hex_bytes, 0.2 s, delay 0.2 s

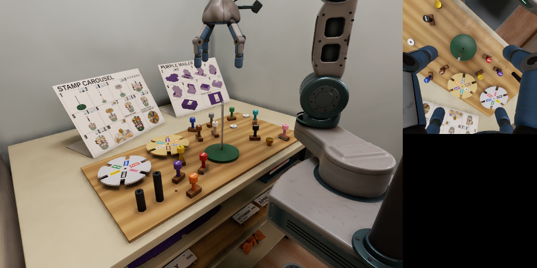R 55 92 707, 0 100 0, -83 0 -56, 138, tips 0 -78 157, 79 0 158, 0 79 158, -79 0 158. Base. Camera 452, -1 43 90, 100 2 0

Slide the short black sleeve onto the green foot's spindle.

86E9658F87F58128CB5F68008677FE7A18007FE8007A47FE85F8007FE800800800
